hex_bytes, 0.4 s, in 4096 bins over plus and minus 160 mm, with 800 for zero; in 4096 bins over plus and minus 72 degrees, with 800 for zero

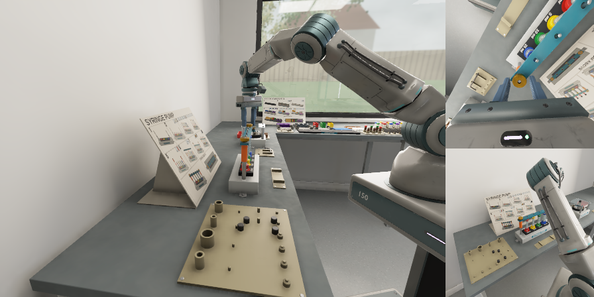R 115 142 947, 0 100 -1, -83 0 -56, 41. Camera 338, 0 26 96, 100 1 0

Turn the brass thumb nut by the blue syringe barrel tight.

8007FF8007F88037429FF
